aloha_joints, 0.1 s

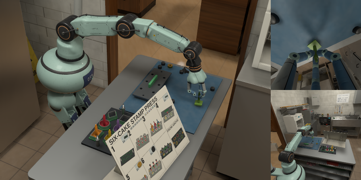R joints 10 62 36 1 62 -32, 744 -125 71, 25 -4 -97, 90 38 22, 7, tips 0 -12 145, 10 5 146, -10 5 146. Torso joints 303. Base. Camera 859 -1611 1211, -23 76 -61, 95 30 2
[0.166, 1.083, 0.620, 0.021, 1.082, -0.555, 0.05, 0.000, -0.012, 0.145, 0.010, 0.005, 0.146, -0.010, 0.005, 0.146, 0.303, 0.000, 0.000, 0.000]

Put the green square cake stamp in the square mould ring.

[0.175, 0.999, 0.715, 0.024, 1.070, -0.565, 0.00, 0.000, -0.001, 0.139, -0.005, -0.003, 0.136, 0.005, -0.003, 0.137, 0.303, 0.000, 0.000, 0.000]
